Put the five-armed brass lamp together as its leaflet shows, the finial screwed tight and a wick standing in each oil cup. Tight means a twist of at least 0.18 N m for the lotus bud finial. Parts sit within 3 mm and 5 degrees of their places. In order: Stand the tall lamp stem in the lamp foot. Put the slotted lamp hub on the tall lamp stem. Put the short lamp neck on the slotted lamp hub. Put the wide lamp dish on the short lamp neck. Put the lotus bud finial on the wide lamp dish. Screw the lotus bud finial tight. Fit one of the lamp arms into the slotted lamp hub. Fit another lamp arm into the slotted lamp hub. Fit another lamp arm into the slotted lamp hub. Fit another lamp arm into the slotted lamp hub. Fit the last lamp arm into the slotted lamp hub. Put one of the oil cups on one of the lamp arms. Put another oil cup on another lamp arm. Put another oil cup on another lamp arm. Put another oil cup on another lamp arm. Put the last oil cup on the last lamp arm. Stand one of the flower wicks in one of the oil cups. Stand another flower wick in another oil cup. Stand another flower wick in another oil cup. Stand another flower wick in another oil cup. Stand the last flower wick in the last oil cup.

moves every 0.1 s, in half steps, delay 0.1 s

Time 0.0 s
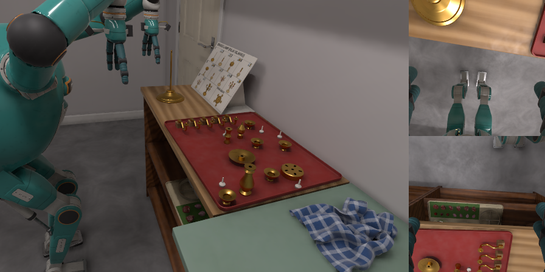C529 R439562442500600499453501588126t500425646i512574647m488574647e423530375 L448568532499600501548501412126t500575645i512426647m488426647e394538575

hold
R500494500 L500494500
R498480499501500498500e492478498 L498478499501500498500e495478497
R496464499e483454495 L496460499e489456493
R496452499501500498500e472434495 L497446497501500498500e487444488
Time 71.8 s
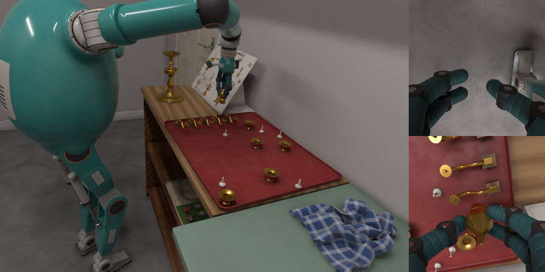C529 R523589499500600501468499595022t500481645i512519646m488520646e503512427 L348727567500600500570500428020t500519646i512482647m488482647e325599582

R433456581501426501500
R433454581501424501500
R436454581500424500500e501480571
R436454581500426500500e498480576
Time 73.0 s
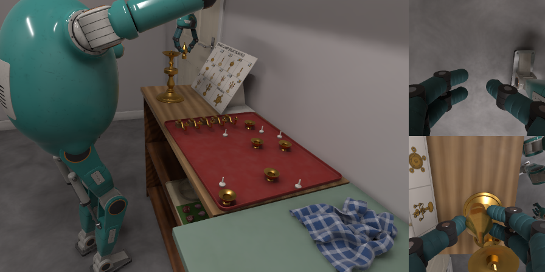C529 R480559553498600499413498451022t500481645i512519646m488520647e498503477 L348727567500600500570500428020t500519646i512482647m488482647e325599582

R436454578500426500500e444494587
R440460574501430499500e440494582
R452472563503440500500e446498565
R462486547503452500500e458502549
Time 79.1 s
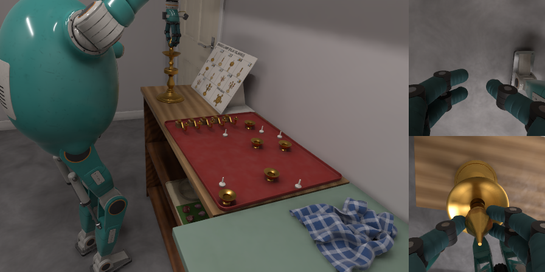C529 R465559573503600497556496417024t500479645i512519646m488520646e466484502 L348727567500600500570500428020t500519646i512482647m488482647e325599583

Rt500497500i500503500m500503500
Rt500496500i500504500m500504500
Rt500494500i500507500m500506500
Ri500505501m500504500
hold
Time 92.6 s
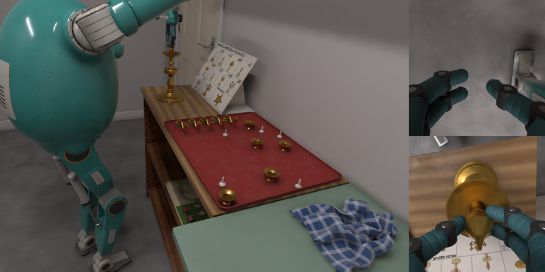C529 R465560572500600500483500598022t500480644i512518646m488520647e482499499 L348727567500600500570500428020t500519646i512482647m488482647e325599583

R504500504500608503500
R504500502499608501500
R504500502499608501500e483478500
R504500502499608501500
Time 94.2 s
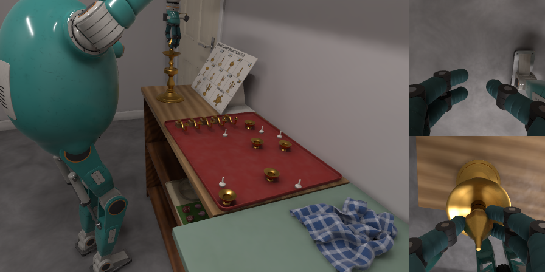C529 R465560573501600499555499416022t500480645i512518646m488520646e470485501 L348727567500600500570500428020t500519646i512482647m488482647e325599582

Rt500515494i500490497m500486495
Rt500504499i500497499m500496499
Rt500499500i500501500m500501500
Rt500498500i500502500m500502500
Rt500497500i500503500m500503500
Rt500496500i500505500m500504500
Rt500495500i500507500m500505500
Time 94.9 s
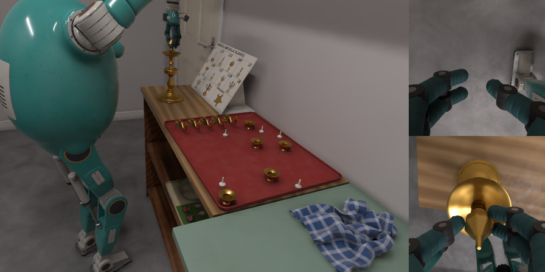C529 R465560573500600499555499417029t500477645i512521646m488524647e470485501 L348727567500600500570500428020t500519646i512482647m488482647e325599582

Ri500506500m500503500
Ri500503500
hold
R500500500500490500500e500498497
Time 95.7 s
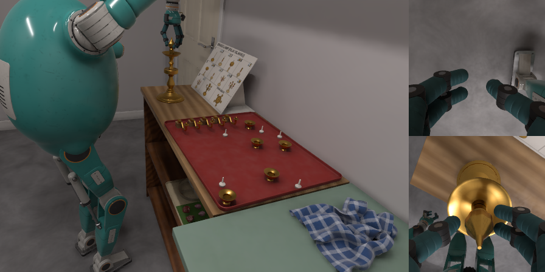C529 R465560573501600500587499451038t500473645i512527646m488527647e472487500 L348727567500600500570500428020t500519646i512482647m488482647e325599583

R499500499501394499500e518516496
R501502499501394499500
R501500499501392499500
R501498499501392499500e517518498
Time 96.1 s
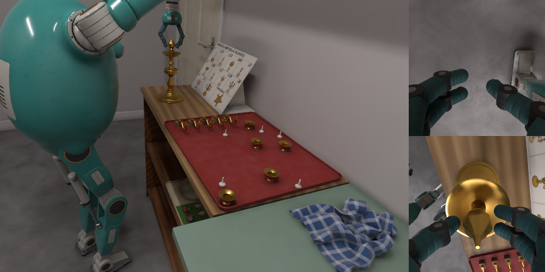C529 R465560573501600500595499530038t500473645i512527646m488527647e476491499 L348727567500600500570500428020t500519646i512482647m488482647e325599583

R501500499501392499500
R501500499501394499500e513518499
R501502499501394499500
R500500500501392499500e511518500
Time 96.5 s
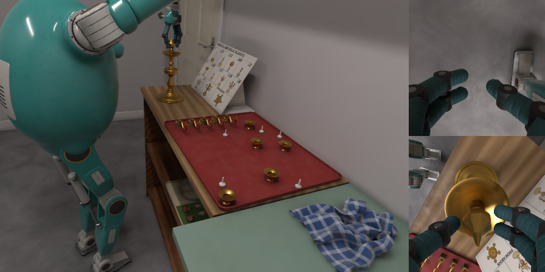C529 R465560572501600501543499590038t500473645i512527646m488527647e480495499 L348727567500600500570500428020t500519646i512482647m488482647e325599583

R503504500501392499500
R503500500501394499500e510516502
R500498500501394499500
R500500500501392499500
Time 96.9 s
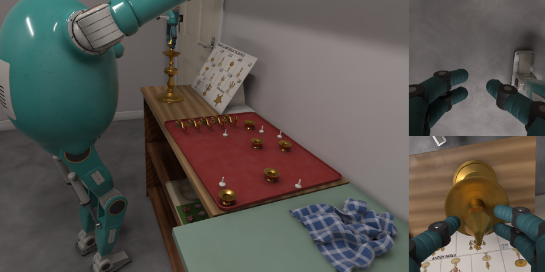C529 R466560572500600501463499593038t500473645i512527646m488527647e483499499 L348727567500600500570500428020t500519646i512482647m488482647e325599583

R501500501501392499500e506516503
R501500501501392499500
R500500500503392497500
R500502500500394497500e504514504
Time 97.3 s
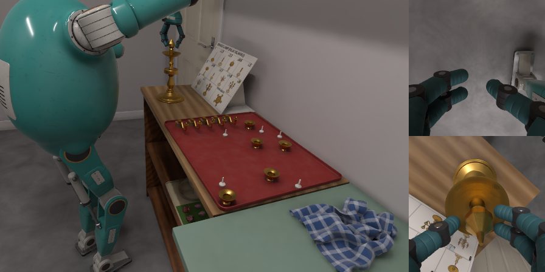C529 R466560573499600501407499536038t500473645i512527646m488527647e484503499 L348727567500600500570500428020t500519646i512482647m488482647e325599583

R501500501500394497500
R500500503501392499500e501512504
R499500501501392499500
R500500500501394499500
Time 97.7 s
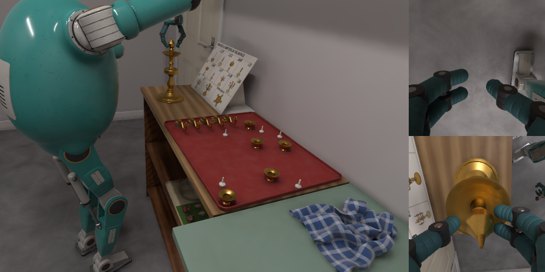C529 R466560573499600500410500456038t500473645i512527646m488527647e485507500 L348727567500600500570500428020t500519646i512482647m488482647e325599583

R500502500501394499500e503512503
R500500500501392499500
R499498501501392499500
R499502501501404499500t500504501i500496501m500494500e500508503
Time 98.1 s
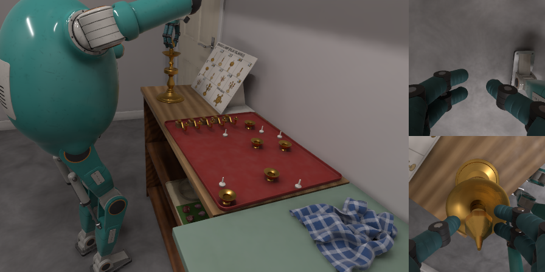C529 R465560573500600499471499404038t500473645i512527646m488527647e486510501 L348727567500600500570500428020t500519646i512482647m488482647e325599583

R500502500501442499500t500511501i500489501m500487500
Rt500511500i500488500
R500500500t500503499i500497499m500497499
Rt500510495i500496497m500492496
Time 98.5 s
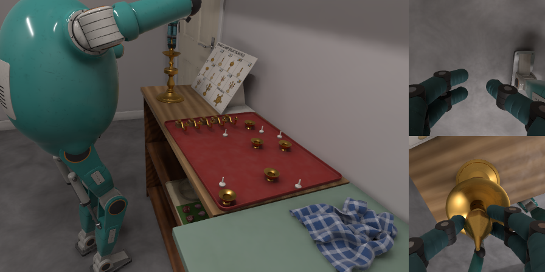C529 R465560573500600500507500400024t500478647i512519647m488521648e486511502 L348727567500600500570500428020t500519646i512482647m488482647e325599583

Rt500517492i500491495m500486494
R500500500500510500500t500518492i500489496m500485494
R501498499499550501500t500516494m500485495
R501498499499590501500e499488496
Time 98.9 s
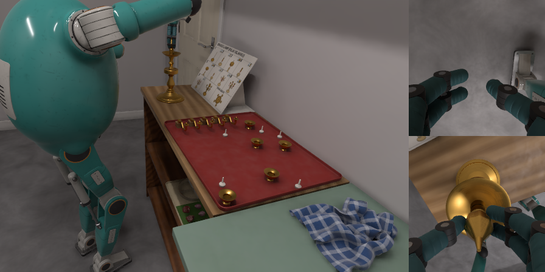C529 R465561573500600500498500400023t500480645i512518646m488521647e486511502 L348727567500600500570500428020t500519646i512482647m488482647e325599583

R501498499499604501500
R500498500499606501500t500516494m500484495
R500498500499608501500t500519492i500488496m500482493e496486496
R500498500499608501500t500515494i500490497m500485495
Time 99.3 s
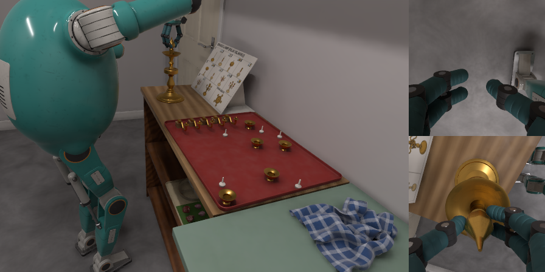C529 R466561573500600500428499431022t500480645i512519646m488521647e486509501 L348727567500600500570500428020t500519646i512482647m488482647e325599583

R500498500499608501500t500517493i500488496m500483494
R501498501499608501500t500519492i500486495m500481493e497482497
R501498501499608501500t500521491i500484495m500479492
R500498503499608501500
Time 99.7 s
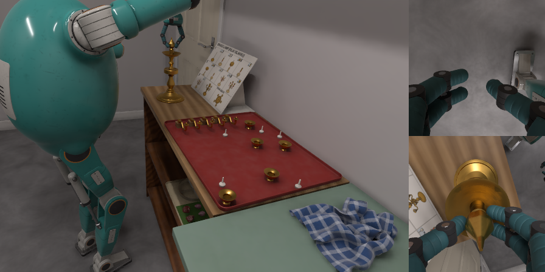C529 R465561572500600500400500506022t500481645i512519646m488521647e485506500 L348727567500600500570500428020t500519646i512482647m488482647e325599583

R500498503499608501500e493482496
R501498504500608500500
R501498504500608500500e492480497
R503498503500608503500
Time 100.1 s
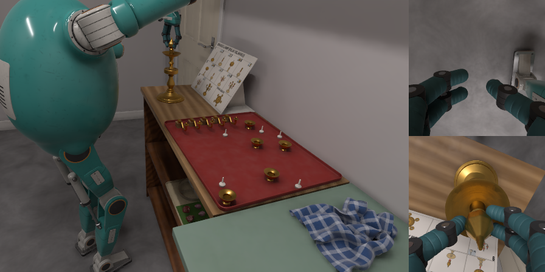C529 R465561572500600500436500577022t500481645i512518646m488520647e484502499 L348727567500600500570500428020t500519646i512482647m488482647e325599583

R503498503500608503500e492480497
R503498503500608500500
R503498503500608500500
R503498503499608501500e486480500
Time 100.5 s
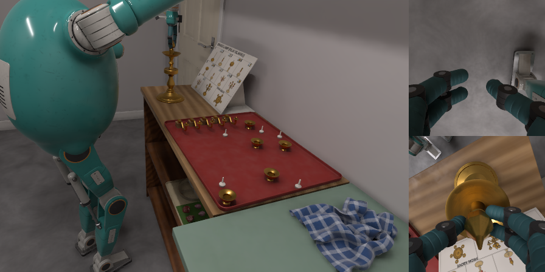C529 R465561572501600500513500599022t500480645i512518646m488520647e482498499 L348727567500600500570500428020t500519646i512482647m488482647e325599583

R503498503499608501500
R504498502499608501500
R504498502499608501500e483478500
R503498500500608500500
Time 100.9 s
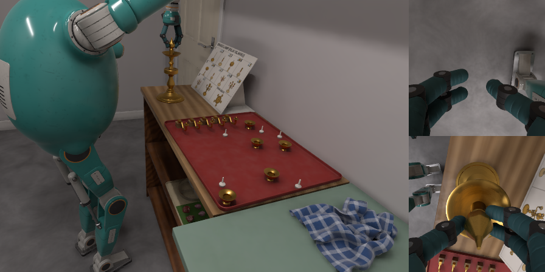C529 R465561573500600500582500558022t500480645i512518646m488520647e479494499 L348727567500600500570500428020t500519646i512482647m488482647e325599583

R503498500500608500500
R503498500499608501500e480480502
R501500501499608501500
R500500500499608501500e477478505
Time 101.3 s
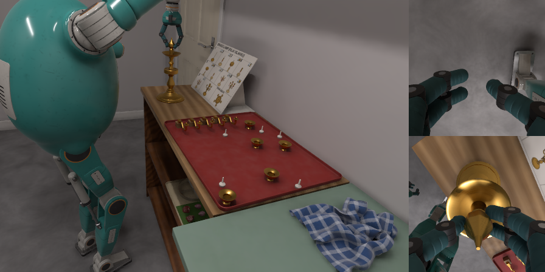C529 R465561573501600500598499479022t500480645i512518646m488520647e475490500 L348727567500600500570500428020t500519646i512482647m488482647e325599582

R500498500497606503500
R500498500499596501500t500519492i500488495m500482493
R500498500500558500500t500521491i500487495m500481492
Rt500519492i500488496m500482493
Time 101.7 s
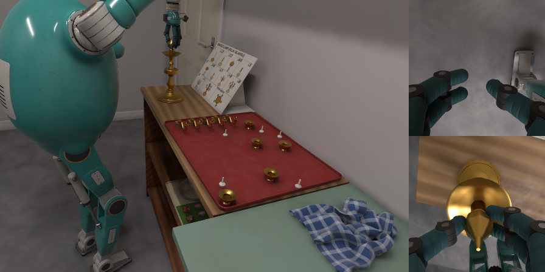C529 R465561573500600500558500419022t500480645i512518646m488520647e471486500 L348727567500600500570500428020t500519646i512482647m488482647e325599583

Rt500515494i500491497m500485495
R497498500500500500500
hold
Rt500516494m500484494
Rt500512496i500492498m500488496
Rt500504499i500498499m500496499
Rt500499500i500501500m500501500
Rt500498500i500502500m500502500
Rt500497500i500503500m500503500
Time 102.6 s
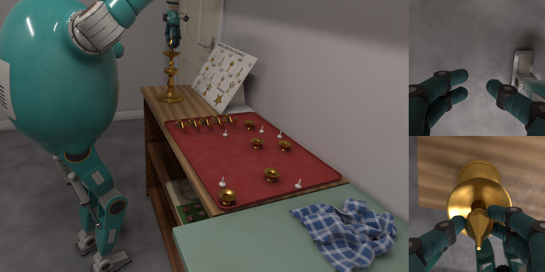C529 R465561573500600500556500417026t500479645i512520647m488522647e470486500 L348727567500600500570500428020t500519646i512482647m488482647e325599583

Rt500496500i500505500m500504500
Rt500495500i500506500m500504500
Rt500496500i500506500
Ri500503500m500501499
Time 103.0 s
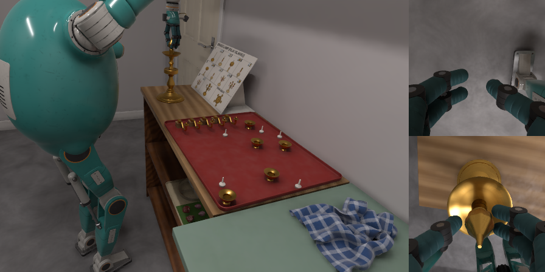C529 R465561573500600500556500417035t500474645i512526647m488526647e470485500 L348727567500600500570500428020t500519646i512482647m488482647e325599583

hold
R500500500500490500500i500499500
R500500500500450500500e506506500
R501500499501410499500
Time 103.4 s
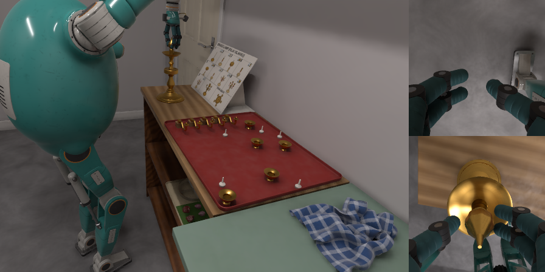C529 R465561573500600500563500422038t500472646i512527647m488527646e471486500 L348727567500600500570500428020t500519646i512482647m488482647e325599583

R501500499501394499500
R501502499501392499500e520518498
R501500499501392499500
R499498499501392499500
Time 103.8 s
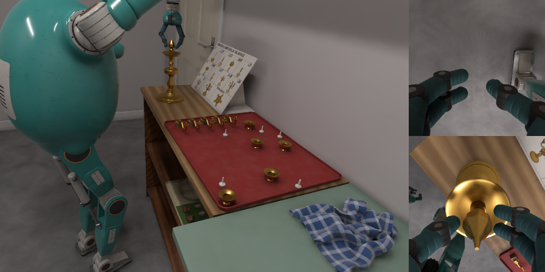C529 R465561573500600500600500491038t500472645i512527647m488527646e475489500 L348727567500600500570500428020t500519646i512482647m488482647e325599583

R500500497501392499500e516518496
R501500499501390499500
R501500499501390499500
R501504499501392499500e516520499
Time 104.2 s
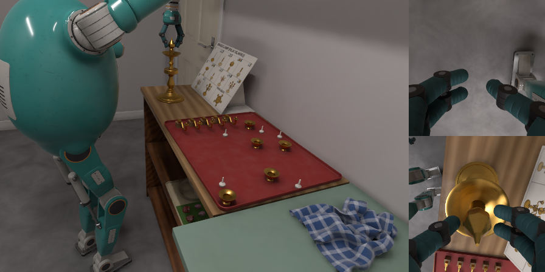C529 R465561573501600500574499568038t500472645i512527647m488527646e478493499 L348727567500600500570500428020t500519646i512482647m488482647e325598583

R501500499501392499500
R501498499501392499500e511516500
R503500500501392499500
R501500501501392499500
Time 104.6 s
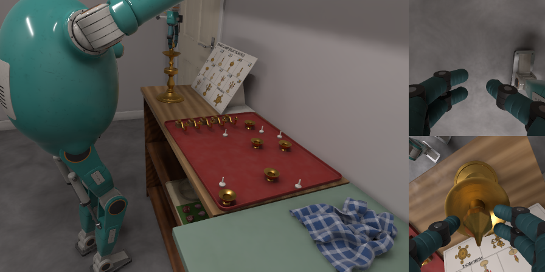C529 R465561572500600500500500600038t500472645i512527647m488527646e482498499 L348727567500600500570500428020t500519646i512482647m488482647e325599583

R500500500501390499500e508516500
R500500500501390499500
R500500500501392499500e506514500
R501502501501392499500
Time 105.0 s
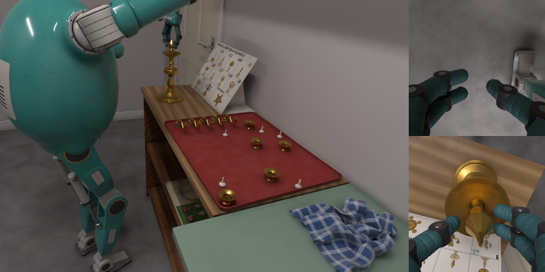C529 R465561572500600500426499567038t500472645i512527647m488527646e484502499 L348727567500600500570500428020t500519646i512482647m488482647e325599583

R501500501501392499500
R501502501501390499500e504514504
R500500500501392499500
R500498500503392497500
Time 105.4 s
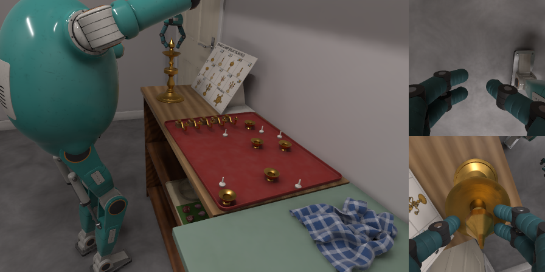C529 R466561573499600500401499490038t500472645i512527647m488527646e485506500 L348727567500600500570500428020t500519646i512482647m488482647e325599583

R499500501501390499500e500512503
R499500501501392499500
R499500501501392499500
R500502500501402499500t500505500i500495500m500496500e501510504
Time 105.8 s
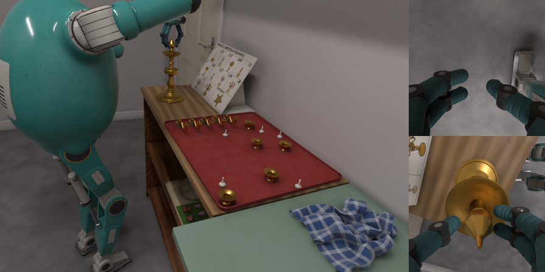C529 R465561573500600500440500420038t500472645i512527647m488527646e485509501 L348727567500600500570500428020t500519646i512482647m488482647e325598583

R500500500501442499500t500512500i500488500m500489500
R500498500500480500500m500489500
Rt500503499i500497499m500498500
Rt500511495i500494497m500492497
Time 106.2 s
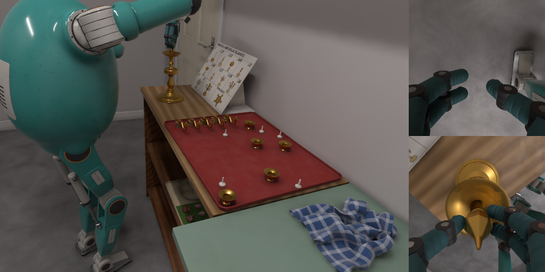C529 R465561573500600499473499404024t500479646i512519647m488521647e486510501 L348727567500600500570500428020t500519646i512482647m488482647e325599583

R500502500t500519491i500487494m500486494
R500500500500510500500t500522490i500485494m500483493
R500500500500550500500t500523490i500484494m500481493
R500500500500588500500e499488496
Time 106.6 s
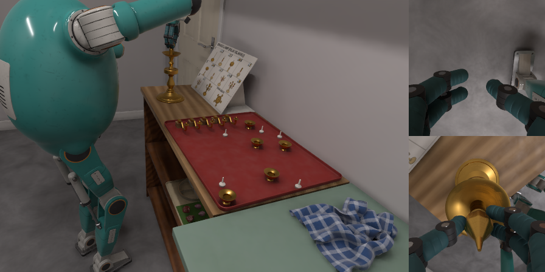C529 R465561573499600499465499406022t500481645i512518646m488521646e486510501 L348727567500600500570500428020t500519646i512482647m488482647e325599583

R500500500499602501500
R500500500499604501500
R500500500499604501500e499484496
R500498500499604501500
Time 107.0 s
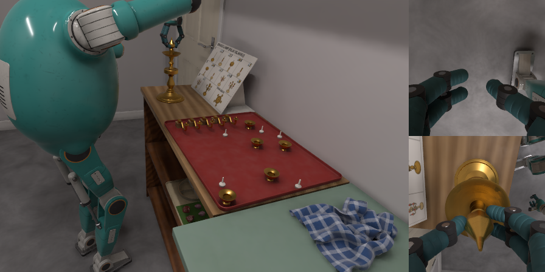C529 R466561573500600500410500457022t500481645i512518646m488521646e485508501 L348727567500600500570500428020t500519646i512482647m488482647e325599582

R501498501499604501500
R500500503499606501500e494484497
R500500503499606501500
R501500504499604501500
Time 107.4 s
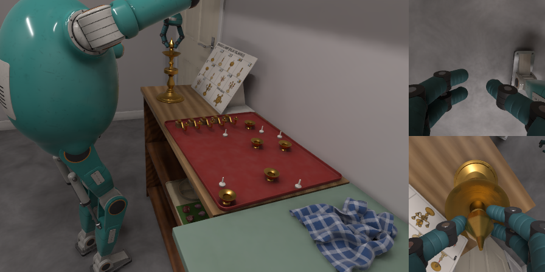C529 R465561572500600500406500535022t500481645i512518646m488521646e485505500 L348727567500600500570500428020t500519646i512482647m488482647e325599583

R501500504500604500500e493482496
R503500503500606500500
R503500503500606503500e492480497
R504500504500596503500
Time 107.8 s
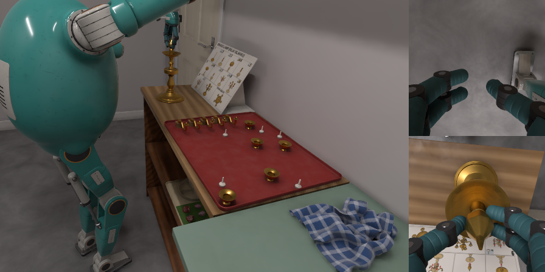C529 R465561572500600500459500591022t500481645i512518646m488521646e483501499 L348727567500600500570500428020t500519646i512482647m488482647e325599583

R504500504500556500500
R506500503500518500500
hold
hold
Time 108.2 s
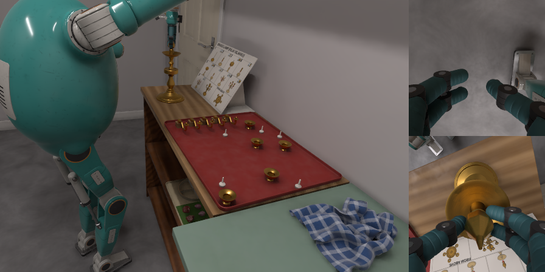C529 R465561572500600500493500600022t500481645i512518646m488521646e482499499 L348727567500600500570500428020t500519646i512482647m488482647e325599582

R506500503501526499500
R506500503500554500500
R506500503500562500500e492486500
R506500503500562500500
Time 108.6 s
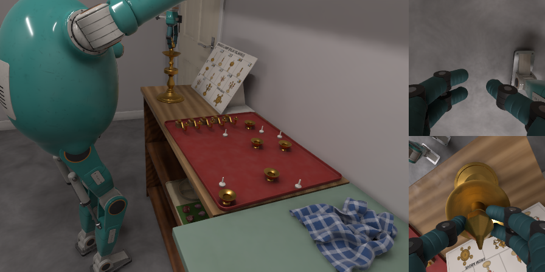C529 R464561572500600500519500598022t500481645i512518646m488521646e482499499 L348727567500600500570500428020t500519646i512482647m488482647e325599582

R504500502500564500500
R504500502499564501500
R504500502499562501500e490486501
R504498502500558500500
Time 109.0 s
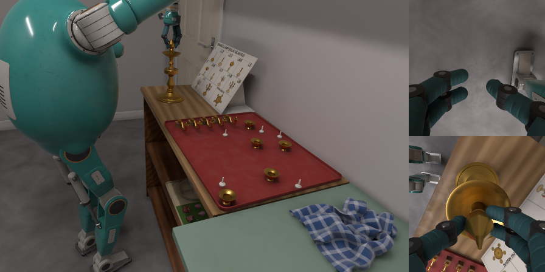C529 R464561573500600500562500578022t500481645i512518646m488521646e480496499 L348727567500600500570500428020t500519646i512482647m488482647e325599582

R506498500500538500500
hold
hold
hold
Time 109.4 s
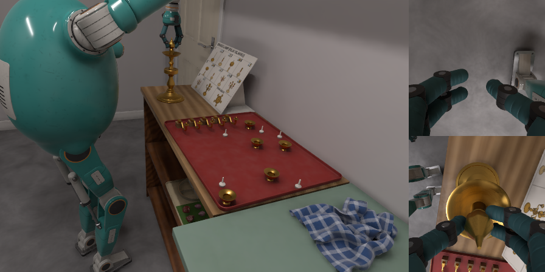C529 R464561573500600500578500563022t500481645i512518646m488521646e479494499 L348727567500600500570500428020t500519646i512482647m488482647e325599582

R504500499500524500500
R504500499500546500500
R504500499499534499500
hold
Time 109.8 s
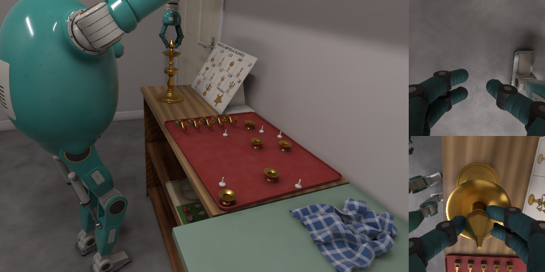C529 R464561573500600501589499546022t500481645i512518646m488521646e479494499 L348727567500600500570500428020t500519646i512482647m488482647e325598582

R504500499500504500500i500485495m500480492
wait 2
Rt500517493i500489496m500485494
Rt500506498i500496499m500495499
Rt500499500i500501500m500501500
Rt500498500i500502500m500502500
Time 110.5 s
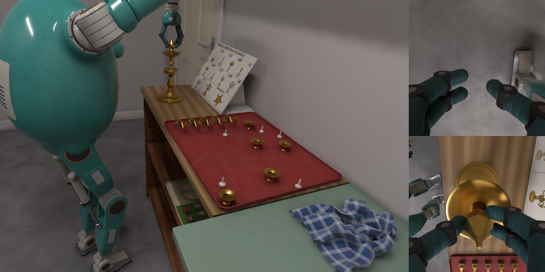C529 R464561573501600500590499544023t500480645i512518646m488521646e478493499 L348727567500600500570500428020t500519646i512482647m488482647e325599582

Rt500498500i500503500m500503500
Rt500497500i500504500m500504500
Rt500495500i500507500
Rt500495500m500503500
